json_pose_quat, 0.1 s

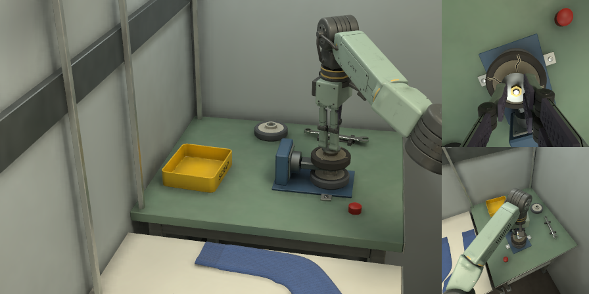R 683 -114 116, 0 0 -100, 41 91 0, 20. Camera 726 1209 766, 14 -88 -45, -99 -14 -3
{"arm": {"position": [0.683, -0.114, 0.116], "rotation": [0.001, -0.211, -0.977, 0.001], "gripper": 0.020}}

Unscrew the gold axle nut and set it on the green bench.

{"arm": {"position": [0.683, -0.113, 0.117], "gripper": 0.000}}
